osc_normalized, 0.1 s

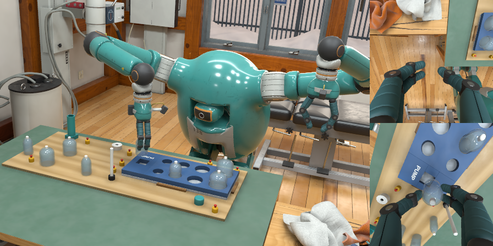R 497 -115 112, 0 0 -100, 79 61 1, 34, tips 0 -25 145, 12 26 146, -12 26 146. L 372 418 243, 1 0 -100, 0 -100 0, 24, tips 0 21 146, 12 -20 147, -12 -20 147. Base. Camera 1638 483 690, -87 -34 -36, -39 92 6

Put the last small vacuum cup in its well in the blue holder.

[-0.062, 0.135, -0.020, 0.000, 0.000, 0.000, 0.70, 0.000, 0.000, 0.000, 0.000, 0.000, 0.000, 0.000, 0.000, 0.000, 0.000, 0.000, 0.000, 0.000, 0.000, 0.000, 0.60, 0.000, 0.000, 0.000, 0.000, 0.000, 0.000, 0.000, 0.000, 0.000, 0.000, 0.000, 0.000]
